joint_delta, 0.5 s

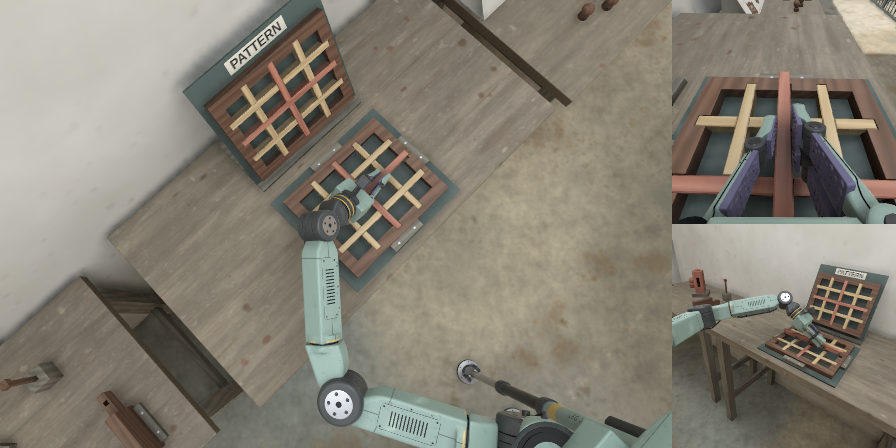R joints -39 78 78 82 59 62 55, 821 -220 65, 2 -84 -54, -100 -3 0, 15. Torso joints 616. Base. Camera 655 92 1162, 14 -14 -98, -70 -72 0

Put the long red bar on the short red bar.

R514496498477487517509485 B500500500
